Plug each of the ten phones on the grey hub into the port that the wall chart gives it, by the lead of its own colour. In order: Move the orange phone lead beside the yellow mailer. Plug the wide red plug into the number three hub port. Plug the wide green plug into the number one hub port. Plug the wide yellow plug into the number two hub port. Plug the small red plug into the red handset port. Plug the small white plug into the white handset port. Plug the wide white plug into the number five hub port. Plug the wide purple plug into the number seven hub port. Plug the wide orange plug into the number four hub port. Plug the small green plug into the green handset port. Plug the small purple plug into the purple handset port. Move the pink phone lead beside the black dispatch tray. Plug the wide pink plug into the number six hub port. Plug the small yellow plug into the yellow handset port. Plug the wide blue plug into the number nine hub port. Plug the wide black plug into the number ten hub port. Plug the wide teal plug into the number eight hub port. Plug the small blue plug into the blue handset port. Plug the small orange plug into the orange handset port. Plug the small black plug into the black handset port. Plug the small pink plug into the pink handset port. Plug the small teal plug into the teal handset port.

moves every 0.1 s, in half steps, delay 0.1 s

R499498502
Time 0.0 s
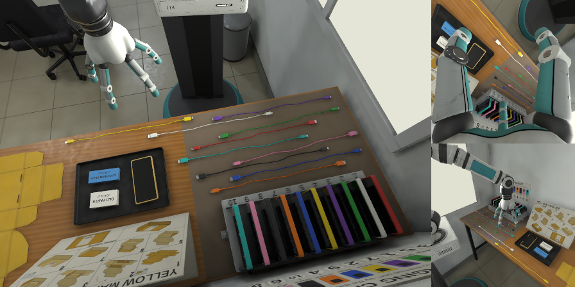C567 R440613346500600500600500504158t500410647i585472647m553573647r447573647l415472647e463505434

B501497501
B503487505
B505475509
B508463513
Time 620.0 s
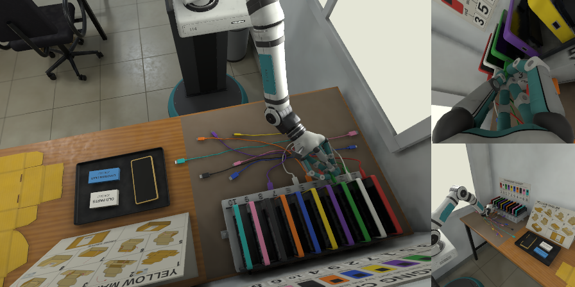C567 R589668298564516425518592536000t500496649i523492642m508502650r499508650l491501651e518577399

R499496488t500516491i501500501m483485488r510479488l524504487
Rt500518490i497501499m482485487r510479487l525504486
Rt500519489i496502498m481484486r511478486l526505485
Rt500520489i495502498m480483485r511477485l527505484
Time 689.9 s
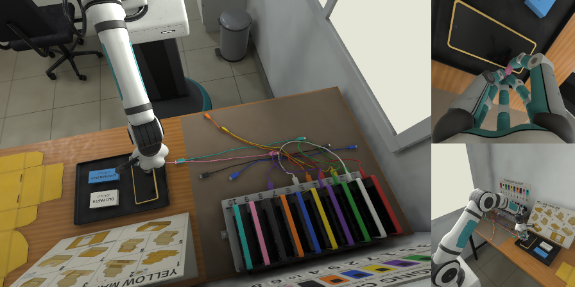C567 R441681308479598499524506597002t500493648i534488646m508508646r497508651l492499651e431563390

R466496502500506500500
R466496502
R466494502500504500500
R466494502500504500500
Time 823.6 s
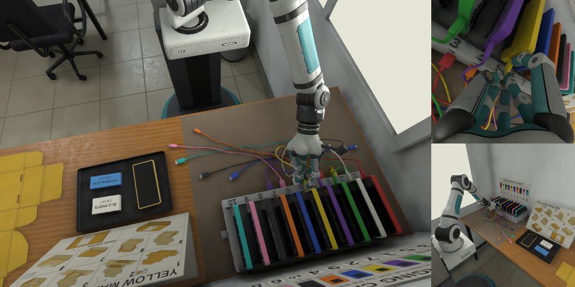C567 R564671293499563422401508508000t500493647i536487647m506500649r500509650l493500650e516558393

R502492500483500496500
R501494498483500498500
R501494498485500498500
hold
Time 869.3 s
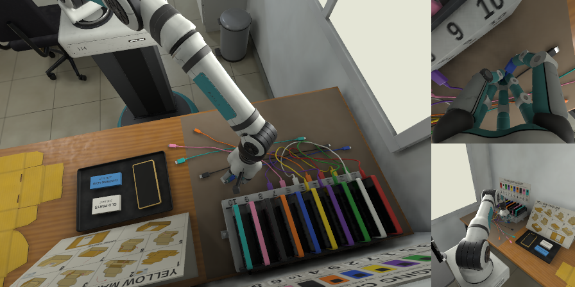C567 R516683300484598489472506596000t500492647i540486646m507505651r497507651l491497651e456575367

R499492502t500508496
Ri494503498
hold
R499498502498498500500
R499500502495488503500
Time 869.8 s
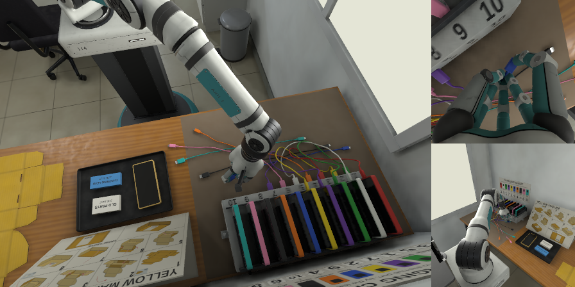C567 R516682300483598488472507596000t500492647i540487646m507505651r497507651l491497651e457575367

R499502504491476506500
R497504505487470507500
R499506504485466508500
R499506504485464508500
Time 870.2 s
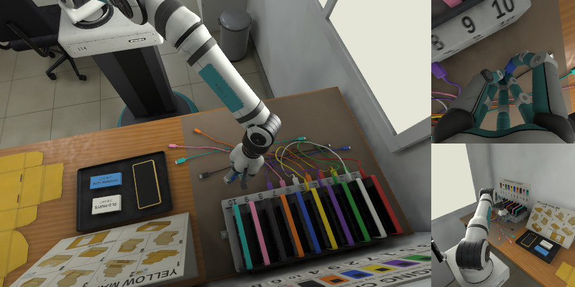C567 R516683300481596478454512588000t500492647i540487646m507505651r497507651l491497651e458572370

R499504502488464509500
R498504500488464509500
R500504498488462509500
R500504498490462509500
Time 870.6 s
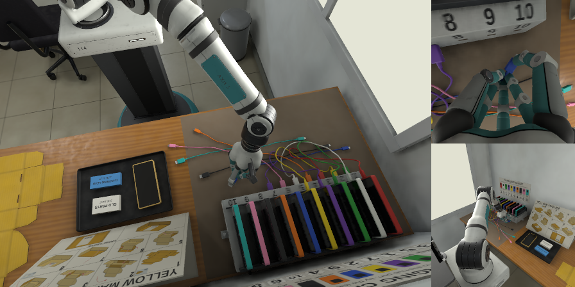C567 R516685300483592464431515571000t500492647i540487646m507505651r497507651l491497651e459569373

R498504499490464509500
R498504499490464509500
R498504499492464508500
R498504499492462508500
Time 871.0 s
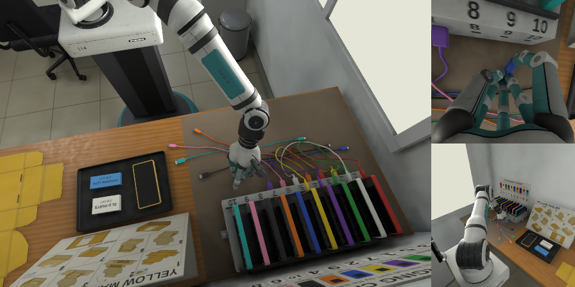C567 R516686299487588454415514551000t500492647i540487646m507505651r497507651l491497651e459567374

R498504499492462510500
R498504499492462510500
R498504499494464508500
R497504497495472505500
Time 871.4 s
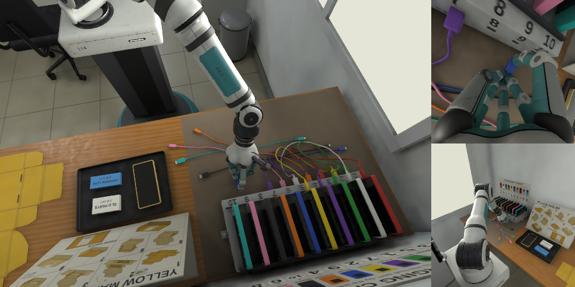C567 R517687298496584446402509520000t500492647i540487646m507505651r497507651l491497651e458564375

R499504496497480505500
R498502499499488502500
hold
hold
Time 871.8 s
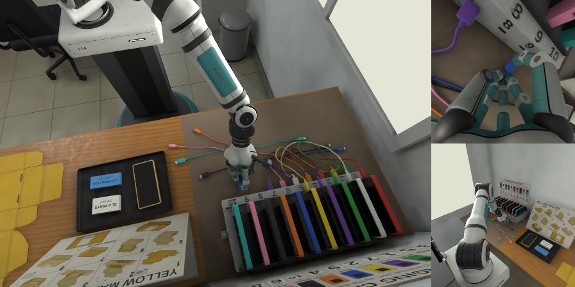C567 R517688297501583445400506507000t500492647i540487646m507505651r497507651l491497651e458564374

hold
hold
R499498496500500498500
R501500489
R501500487499500496500
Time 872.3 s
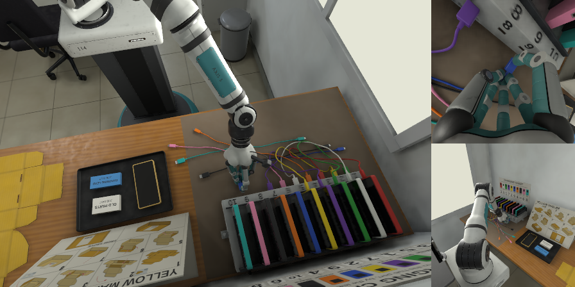C567 R517688296502583445400507507000t500492647i540487646m507505651r497507651l491497651e457564374

R501500487501500496500i493503498m488488492r509486492l517505491
R501500489t500509495i492503498m487487491r510485491l519506491
R501500494500500498500t500510494i491504497m486485490r510484490l520506489
R501500496t500511494i490504497m485485489r511483490
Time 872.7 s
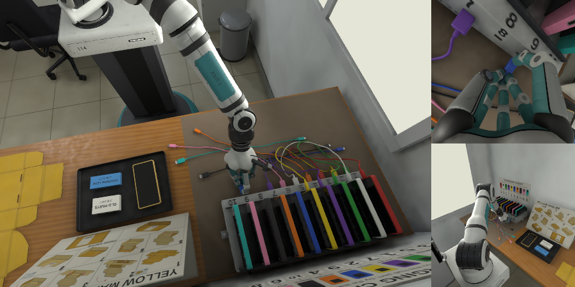C567 R518688293504583445401509507000t500492647i540486646m508504651r497506650l492498651e457565373

R501498494l520506489
R501498494
R500498492
hold
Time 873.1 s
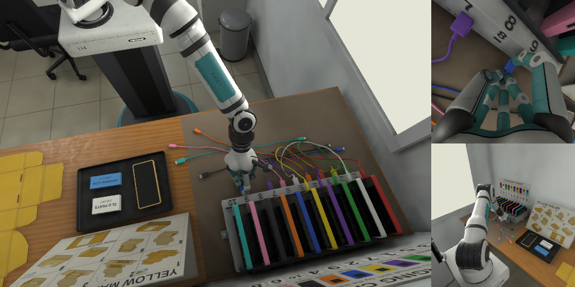C567 R518689293504583444401509507000t500492648i539486646m507504650r497507650l492498651e457566372

hold
R498498499
R497498503
R497498503
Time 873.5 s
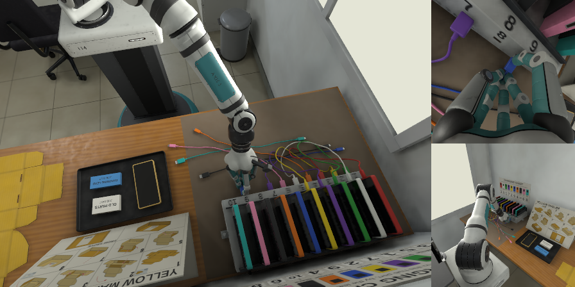C567 R518689293504583444401509507000t500492648i539486646m507503650r497506650l492497651e457566372

hold
R498498499
R497498497
R499498494
R498498492
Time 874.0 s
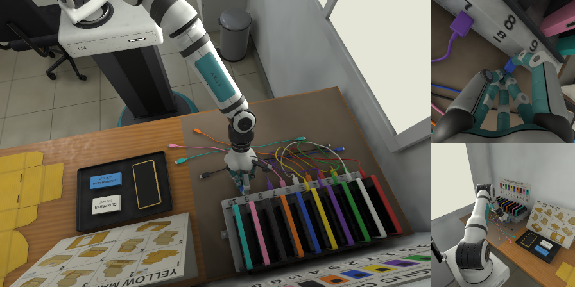C567 R518689293504583444401509507000t500492648i539485646m507503650r498506650l492497651e457565372

hold
hold
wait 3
R499498496
R498498500
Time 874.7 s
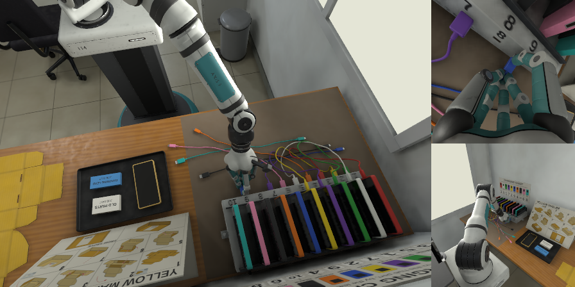C567 R518689293504583444401509507000t500492648i539485646m507503650r497506650l492498651e457566372

hold
R498496499
hold
R499496496
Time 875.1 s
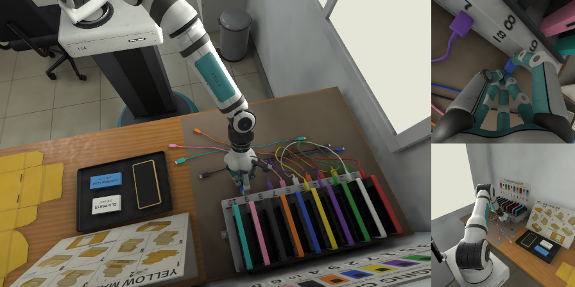C567 R518689293504583444401509507000t500492648i539485646m507503650r498506650l492498651e457565372

R499496494
R498496492
hold
hold
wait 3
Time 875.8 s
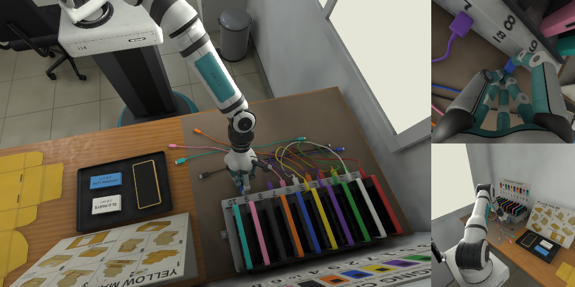C567 R518688293504583444401509507000t500492648i539485646m507503650r497506650l492498651e457566372

R499496494494500499500t500515491i486507495m482482486r513479486l525508485
R499494494487500497500i485507494m481481485r514478485l526508484
R499492496484500496500t500516490
R501490496484500496500i485507494
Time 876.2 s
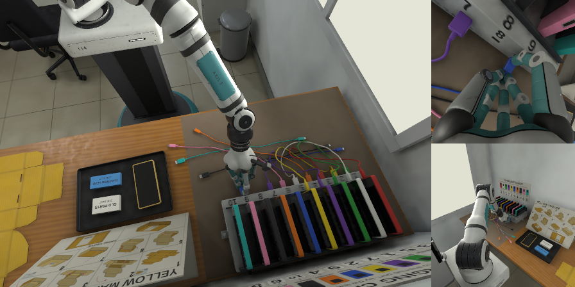C567 R518689292505580440401510506000t500492648i536486645m507503650r498506650l492498651e457565373

R501492496483500496500i491504497r514478485l526509484
R503492495482500494500
R503492495482500494500i498501500
R503490495483500496500m481481485l527508484
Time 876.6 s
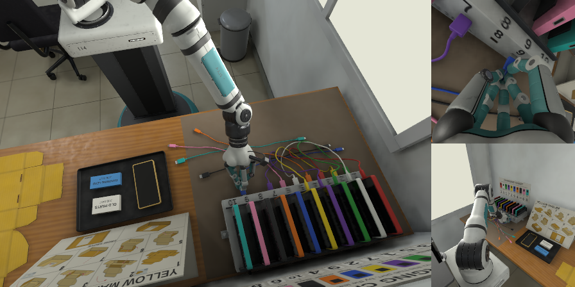C567 R517688293507571430401514504000t500492647i524492641m507502650r498506650l493498651e459566375

R503490495483500496500
R503490495482500494500t500502499i509497506m495500499r500496499l505501498
Ri506498505
Ri504499504
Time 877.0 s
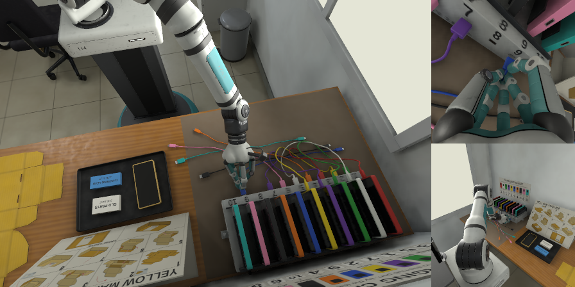C567 R518687292509563423402517503000t500491648i529490645m506504650r496507651l491498651e460567376

R501492494496500499500t500502499i498501502
Ri497501501
Ri496501500
Ri494502500
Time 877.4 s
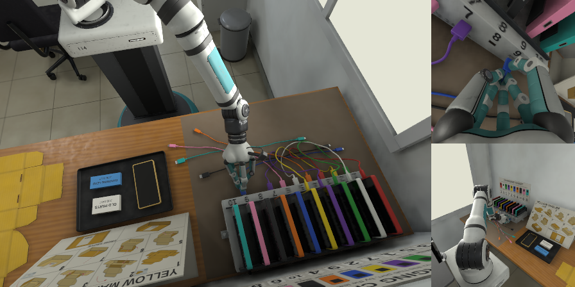C567 R518687292509563422402517503001t500491648i527491647m505504650r495508652l491498651e460567376

hold
R502494493i495502500
R501494489i494502499
R503492487t500504498i497501498m495496497r505492496l509502496
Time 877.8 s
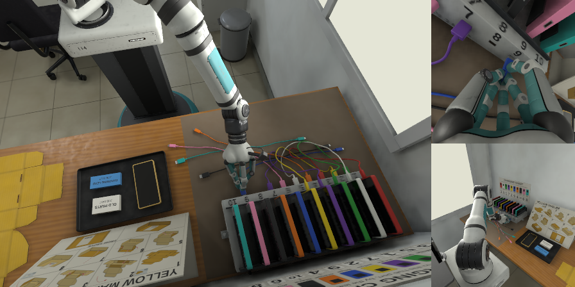C567 R518687292509562422402517503001t500491648i523493647m505505650r494508652l491498651e460567376

R503492487t500509495i490503495m490488492r511485491l518505491
R502494485t500514491i482505490m485481486r516477484l526507485
R502494485t500517489i479507488m483477482r519473480l530509481
Rt500516490
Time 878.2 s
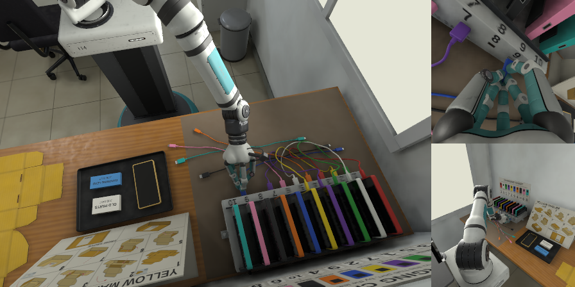C567 R518687291509562422402517503000t500493646i522493646m503504650r495509652l493499650e460568376

hold
hold
R502496485
R502496483
R502496481
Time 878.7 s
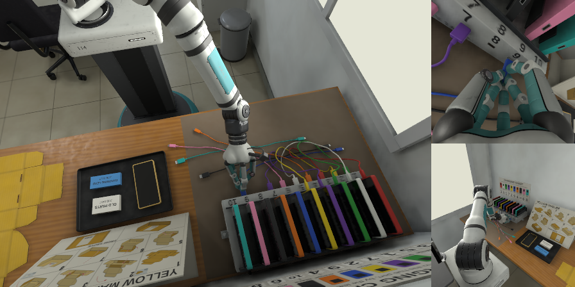C567 R518687291509562422402517503000t500493647i521493646m503504650r495510652l493500650e460568375

R502496485
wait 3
R500496484
R502496481
hold
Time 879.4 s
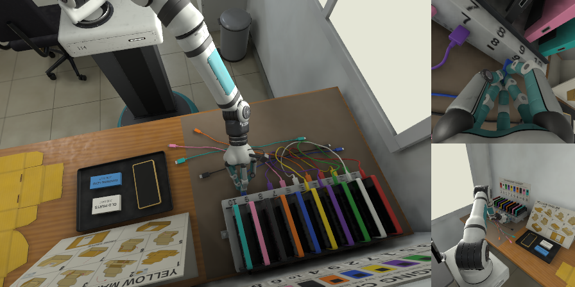C567 R518687290509562422402517503000t500493646i521494646m503504650r495510652l493500650e460568375

hold
R498498492500494492500t500512492i482505490m486482486r516475483l525506485
R496498501501490485500t500500496i490502495m496495494r506489491l509501493
R497496503501494489500t500485501i500500499m508512498r493507497l489495497
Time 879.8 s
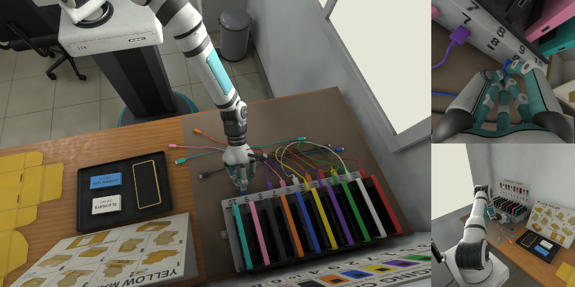C567 R518687290513562422402521500000t500493647i521493646m503503649r495509652l493499650e460567375

R497494505t500483500i504499500m512518499r490511495l484493497
R499492506t500483501i504499501m516524500r490513496l480493498
R499490506m511516499r493509498l487496499
R497490505t500496500m504506499
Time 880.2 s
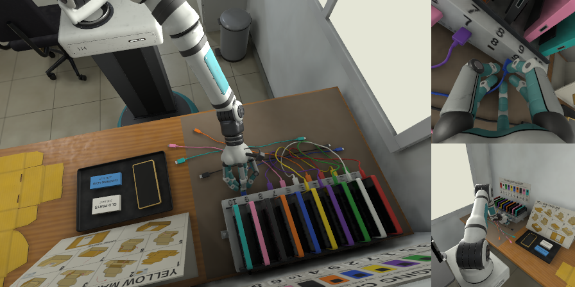C567 R518686291516562423403524499032t500475646i524492646m514519647r487519647l478493648e459565375

R497492505r499501500
R497490505t500501500m499498501
R497486503
R497478503
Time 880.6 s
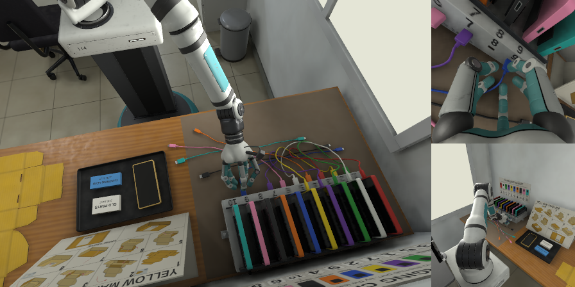C567 R518684292516562423403524499037t500474646i525492647m516522647r485521647l475492647e458563376

R497472503
R499466504
R497466505
R497468503
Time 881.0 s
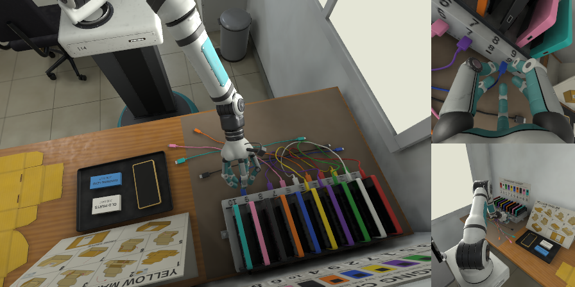C567 R518678292516562423403524499036t500474646i525492647m516521647r485521647l475492647e456558377

R497470503
R499480502
R499490502
hold
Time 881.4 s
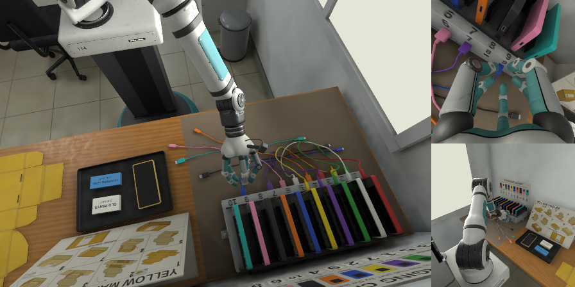C567 R518674293516562423403524499036t500474646i525492647m516521647r485521647l475492647e455556378

hold
R488498503505512495500t500498500i502499500m501502500r499502500l498499500
R479496507510526491500t500495500i505498500m503504500r497504500l495498500
R471494509518538487500t500491500i508497500m505507500r495507500l492497500
R464494511525550486500t500489500i510497500m506509500r493509500l490497500
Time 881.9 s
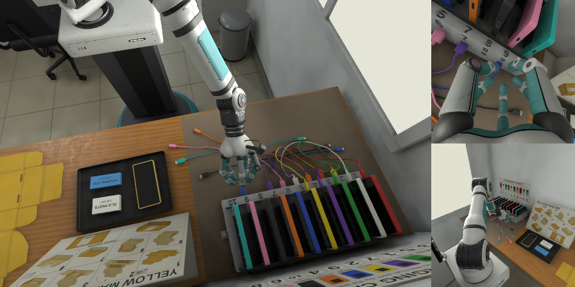C567 R515674294509565425405528513042t500471646i528491647m517523647r483523647l472491647e455555379

R459494510531556482500t500489500i511497500m507510500r493510500l489496500
R460496512534556479500t500490500i511497500m507509500r493509500l489496500
R461498510536554479500t500493500
R463500507535552477500
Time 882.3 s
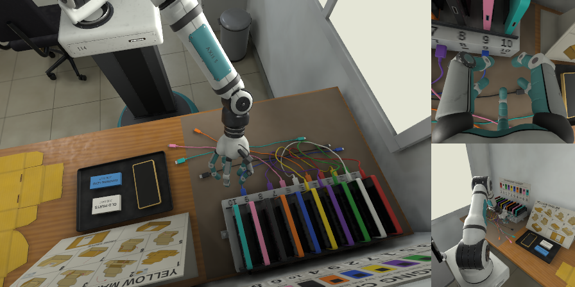C567 R508674296493579439420532551065t500459646i538488647m524533647r476533647l462487647e453553378

R463502507537552474500i502499500l498500500
R462504505539552474500
R462508503539550474500
R464510503538548472500
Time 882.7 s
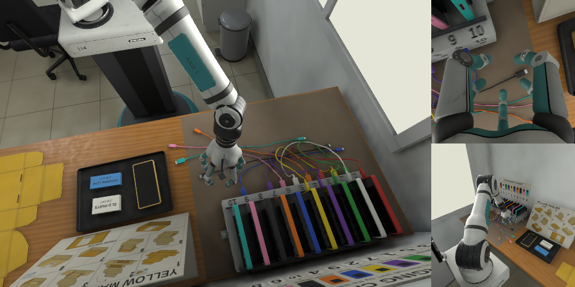C567 R499675298492595470457524587073t500455646i543486647m526536647r474536647l457486647e445551370

R466512502536544472500
R467510502533540473500
R472508503528534479500
R476506504521528485500
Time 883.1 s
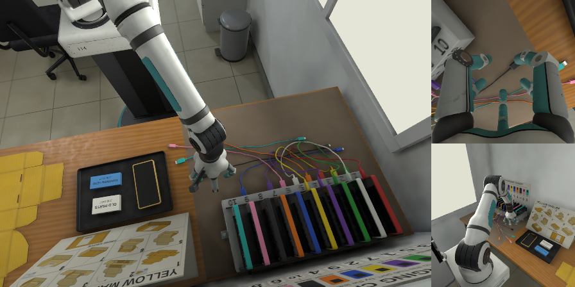C567 R492678299506600496491505599073t500455646i543486647m526536647r474536647l457486647e438552363

R481506505512516491500
R483506504505506497500
hold
hold
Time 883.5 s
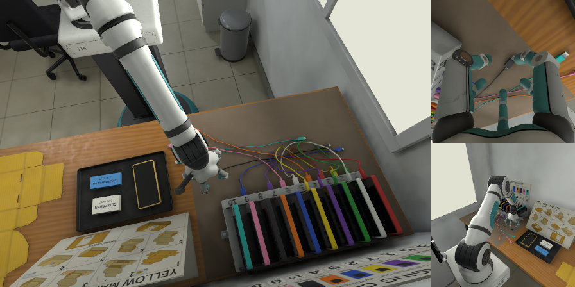C567 R489680300511599503501497600073t500455646i543486647m526536647r474536647l457486647e436552362

hold
hold
hold
R506510509500498498500
R514522515501496498500
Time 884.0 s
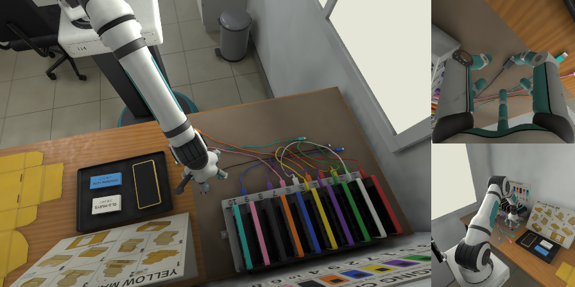C567 R489680300511599503501497600073t500455646i543486647m526536647r474536647l457486647e436552361

R514522515
R511518512500496500500
R504518507
R499520502
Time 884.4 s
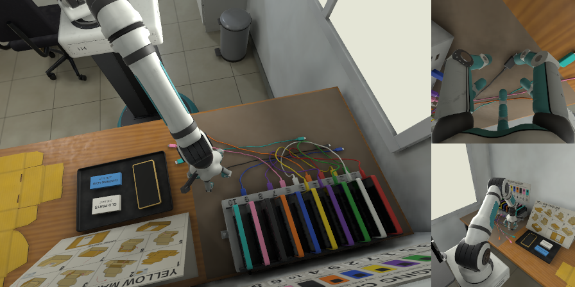C567 R493686303512599504498496600073t500455646i543486647m526536647r474536647l457486647e439556361

R498518500
R498516500
hold
hold
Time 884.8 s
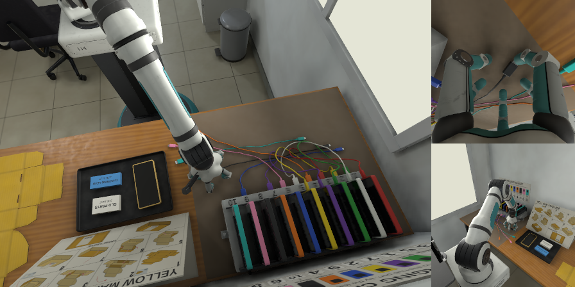C567 R492689302511599504498496600073t500455646i542486646m526536647r474536647l457486647e440558360

R499502502
hold
R499500502
R499492502
R499482502
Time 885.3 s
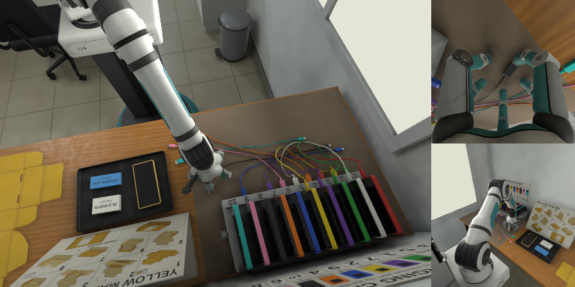C567 R493689302511599504498496600073t500455646i543486646m526536647r474536647l457486647e440558360

R499478502
R501480504
R501488504
hold
